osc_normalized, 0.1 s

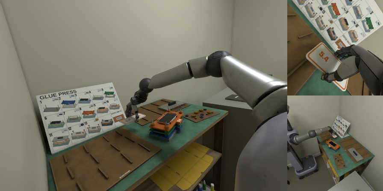R 633 -131 96, 0 9 -100, 99 12 1, 61, tips 13 3 105, 17 77 106, 3 77 105, -11 77 102. Base. Camera 85 196 366, 77 -59 -24, -62 -78 -10

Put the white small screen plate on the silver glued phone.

[-0.067, -0.117, 0.033, -0.005, 0.000, 0.038, -0.15, 0.000, 0.000, 0.000, 0.000, 0.000, 0.000, 0.000, 0.000, 0.000, 0.000, 0.000, 0.000, 0.000, 0.000, 0.000]
